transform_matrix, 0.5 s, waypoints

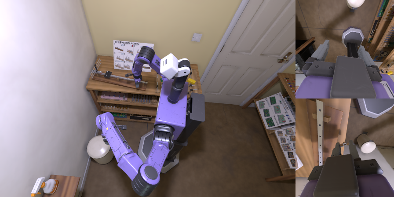R 361 -340 113, 1 0 -100, -42 91 0, 29. L 378 251 324, 0 0 -100, 0 -100 0, 94. Base. Camera 145 534 1233, 6 -55 -83, -98 -20 6
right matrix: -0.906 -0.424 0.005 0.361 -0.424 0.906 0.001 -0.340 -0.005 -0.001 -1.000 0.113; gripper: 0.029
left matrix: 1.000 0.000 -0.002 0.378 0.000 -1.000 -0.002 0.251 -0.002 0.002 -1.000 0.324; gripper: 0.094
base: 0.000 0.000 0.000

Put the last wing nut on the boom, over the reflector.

right matrix: -0.906 -0.424 0.005 0.362 -0.424 0.906 0.000 -0.338 -0.004 -0.002 -1.000 0.113; gripper: 0.000
left matrix: 1.000 0.000 -0.003 0.378 0.000 -1.000 -0.003 0.253 -0.003 0.003 -1.000 0.323
base: 0.085 0.012 0.281
